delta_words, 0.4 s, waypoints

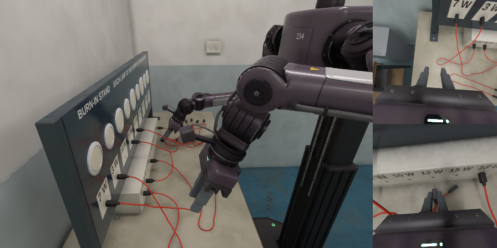R -118 537 952, -55 84 -2, -3 0 100, 12. L 19 338 324, -41 91 -1, -3 0 100, 30. Base. Camera 596, 0 43 90, 100 1 0

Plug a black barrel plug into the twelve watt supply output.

R left 7 near 1 tipaway 0 close 12 L left 1 B500500500
